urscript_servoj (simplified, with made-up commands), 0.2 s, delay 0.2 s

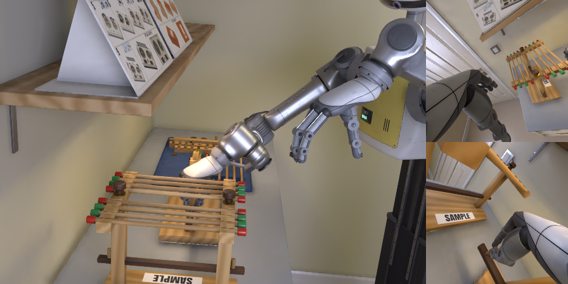R joints 48 19 -60 97 9 -84 58, 674 16 155, 15 -11 -98, 97 23 12, 0, tips 16 36 134, 18 56 135, 7 49 67, -11 46 60. L joints 22 86 8 130 79 -89 46, 520 431 460, 0 0 -100, -100 0 0, 104, tips 9 10 133, 25 -112 135, 6 -113 135, -11 -113 131. Torso joints 892. Base. Camera 975 1227 755, -27 -91 -31, -96 26 6
right: servoj([0.8388, 0.3275, -1.0420, 1.6924, 0.1628, -1.4590, 1.0115])
right: rq_move(255)
right: set_thumb([0.016, 0.036, 0.134])
right: set_index([0.018, 0.056, 0.135])
right: set_middle([0.007, 0.049, 0.067])
right: set_ring([-0.011, 0.046, 0.060])
left: servoj([0.3904, 1.4936, 0.1331, 2.2764, 1.3847, -1.5468, 0.7988])
left: rq_move(0)
left: set_thumb([0.009, 0.010, 0.133])
left: set_index([0.025, -0.112, 0.135])
left: set_middle([0.006, -0.113, 0.135])
left: set_ring([-0.011, -0.113, 0.131])
set_torso([0.892])
set_base([0.000, 0.000, 0.0000])

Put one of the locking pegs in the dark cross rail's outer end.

right: servoj([0.8673, 0.2957, -1.0707, 1.6358, 0.1709, -1.4931, 0.9893])
right: set_thumb([0.020, 0.053, 0.128])
right: set_index([0.021, 0.040, 0.128])
right: set_ring([-0.011, 0.046, 0.061])
left: servoj([0.3920, 1.4938, 0.1316, 2.2764, 1.3849, -1.5469, 0.7993])
set_base([0.000, 0.000, -0.0003])
